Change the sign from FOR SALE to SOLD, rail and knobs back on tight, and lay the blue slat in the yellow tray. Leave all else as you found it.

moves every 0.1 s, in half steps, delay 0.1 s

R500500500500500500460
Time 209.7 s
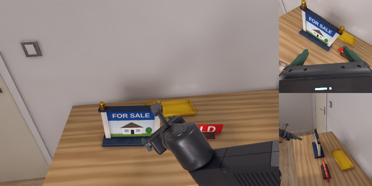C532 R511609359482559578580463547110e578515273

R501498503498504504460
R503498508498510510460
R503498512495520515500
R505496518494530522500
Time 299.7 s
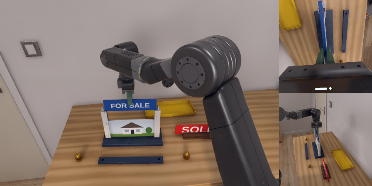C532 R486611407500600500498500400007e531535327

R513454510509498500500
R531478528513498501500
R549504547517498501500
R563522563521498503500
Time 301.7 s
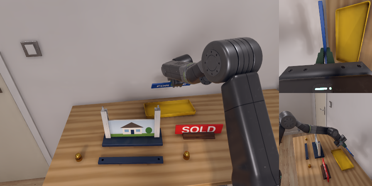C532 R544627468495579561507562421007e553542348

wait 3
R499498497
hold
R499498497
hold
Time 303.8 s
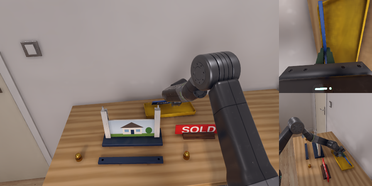C532 R545659468495579562507562422007e550555360

R499512497
hold
hold
hold
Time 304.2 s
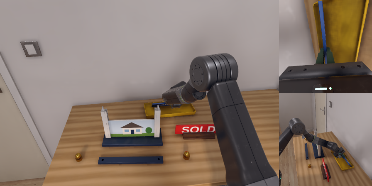C532 R545662468495579562507562422017e550556361

hold
R501498498499500502511
R502502496
R502506492500500500510
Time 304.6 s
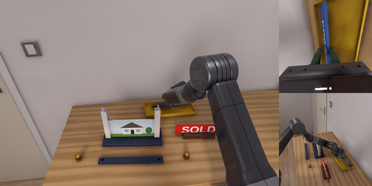C532 R545662468494579561507562421028e550556361

R501508487
R501506487
R503506484
R502506481
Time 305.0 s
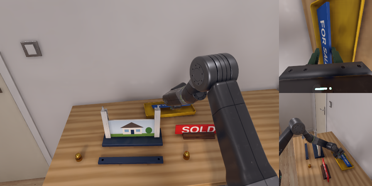C532 R545663466494579561507562421038e550556361

R502502477
R503502475
R501498483
R501498494
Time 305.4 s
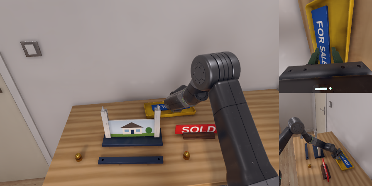C532 R546664462494579561507562421038e551554360

hold
hold
R502482492498500499500
R502464486
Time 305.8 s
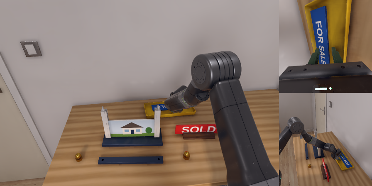C532 R546663461495579561507561421038e551553359

R503448479496502498500
R504446478495502497500
R505446480495502497500
R512452479492502498500
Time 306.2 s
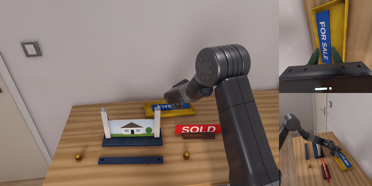C532 R547653457496581558507559419038e551546352

R527458462485502499500
R541462442478502501500
R553460425472504498500
R556458418469506496500
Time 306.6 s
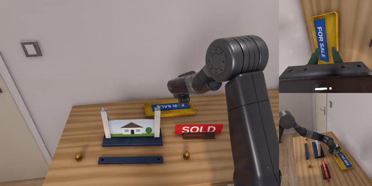C532 R553645448497587548506548413038e555540346

R560458415467506495500
R561458414467506495500
R561456412468506494500
R561456414468506494500
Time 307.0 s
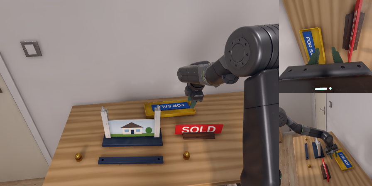C532 R565636430502596527503527404038e560532337

R559458417468506494500
R554460424470506493500
R542468440477506493500
R529478456483504494500
